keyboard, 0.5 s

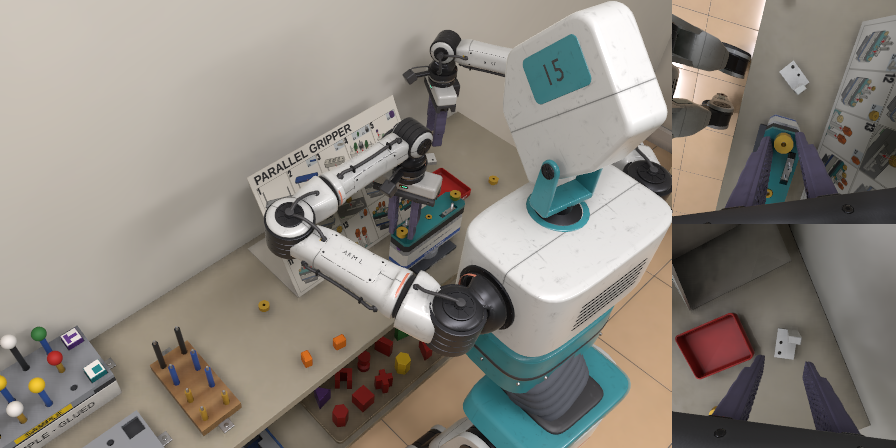R 250 1126 1338, 0 100 0, -14 0 99, 51. L 140 1079 965, 0 100 0, -91 0 41, 31. Base. Camera 2070, 0 74 67, 100 0 0

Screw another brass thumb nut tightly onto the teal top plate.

L> f2 w1 q63
